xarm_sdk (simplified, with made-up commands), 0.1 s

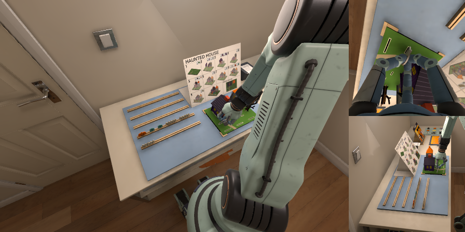R 283 -259 77, 15 -1 -99, 99 0 15, 1, tips 0 -9 147, 7 5 146, -6 5 146. Base. Camera 37 178 709, 51 -26 -82, -45 -89 0
arm.set_servo_cartesian([282.6, -258.8, 77.0, 171.3, 0.7, 89.6])
arm.set_gripper_position(4)
arm.move_thumb(0.0, -8.9, 147.2)
arm.move_index(6.5, 5.4, 145.7)
arm.move_middle(-5.7, 5.3, 146.2)
base.move(0.0, 0.0, 0.0)

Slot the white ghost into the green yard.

arm.set_servo_cartesian([284.0, -260.5, 72.0, 171.1, 0.2, 89.6])
arm.set_gripper_position(3)
arm.move_thumb(0.0, 1.0, 142.4)
arm.move_index(-3.0, -1.5, 139.6)
arm.move_middle(4.5, -2.7, 139.1)
